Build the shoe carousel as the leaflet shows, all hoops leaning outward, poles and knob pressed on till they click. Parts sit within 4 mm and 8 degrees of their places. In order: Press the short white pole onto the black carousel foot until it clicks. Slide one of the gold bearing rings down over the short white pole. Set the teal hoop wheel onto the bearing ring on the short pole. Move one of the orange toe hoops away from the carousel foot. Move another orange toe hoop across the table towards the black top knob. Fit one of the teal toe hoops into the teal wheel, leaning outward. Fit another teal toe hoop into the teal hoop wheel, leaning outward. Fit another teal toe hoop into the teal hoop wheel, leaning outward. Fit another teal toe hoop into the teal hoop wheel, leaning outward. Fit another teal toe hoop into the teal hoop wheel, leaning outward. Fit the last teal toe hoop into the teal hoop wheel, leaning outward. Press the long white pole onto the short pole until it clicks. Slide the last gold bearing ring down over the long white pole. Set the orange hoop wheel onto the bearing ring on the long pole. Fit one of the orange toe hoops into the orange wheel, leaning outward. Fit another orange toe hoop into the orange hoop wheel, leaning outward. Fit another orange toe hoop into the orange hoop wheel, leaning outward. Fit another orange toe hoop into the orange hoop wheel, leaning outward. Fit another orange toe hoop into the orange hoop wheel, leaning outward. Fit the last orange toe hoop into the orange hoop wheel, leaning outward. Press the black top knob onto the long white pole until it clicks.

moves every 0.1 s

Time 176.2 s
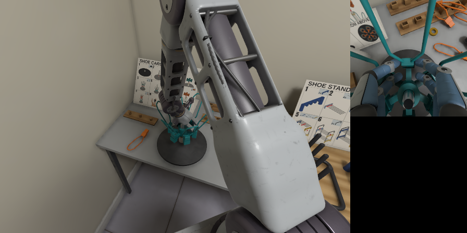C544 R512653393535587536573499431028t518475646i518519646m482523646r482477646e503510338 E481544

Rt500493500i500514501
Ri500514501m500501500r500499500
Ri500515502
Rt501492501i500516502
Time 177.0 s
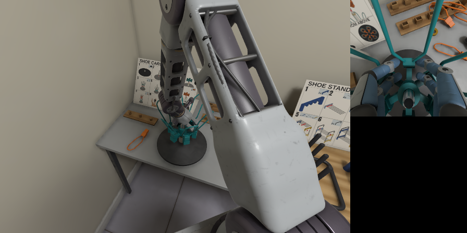C544 R512653393535586536573499431032t519474646i518522646m482524646r482476646e503510338 E481544

R497486496500500500500t500484501i500524500m500506500r500494500
R493471493501499499500t500484501i500524500
R489455494505498496500t500486500i500520499
R487447498508497493500i500513499
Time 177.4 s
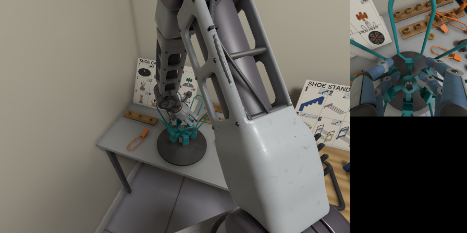C545 R509639391538583541574500433070t519458647i518545646m482530646r482471646e502503331 E481544

R484445504511496493500t500502500i500494500
R481447511513496493500t500510500i500486500
R475451517514497494500t500511500i500485500
R470456522514497495500t500508500i500491500
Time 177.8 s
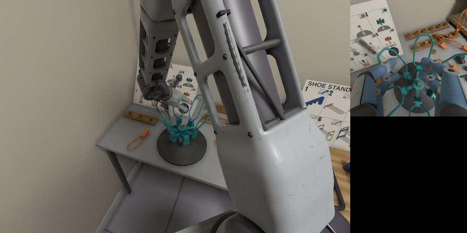C544 R502620396542573555577504436052t519466647i518534646m482530646r482470646e500493319 E481544

R466464527514497495500
R461471530514497495500
R457482534513498495500
R456493535513499496500
